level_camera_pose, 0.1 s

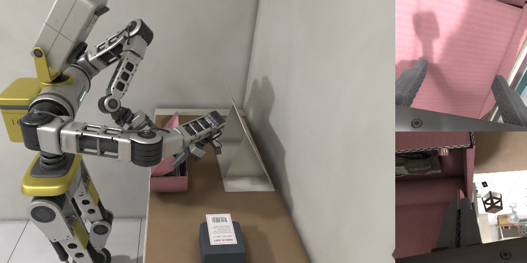R -40 676 880, -60 80 -7, 22 8 -97, 2. L -132 640 952, 67 74 7, -74 67 -7, 80. Base. Camera 808, 3 52 85, 100 -6 0
R490669470440580493522508403002 L467660488567574507426567493080 B500500500

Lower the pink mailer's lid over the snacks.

R490669470440580494522508403001 L470662488567574507426567492080
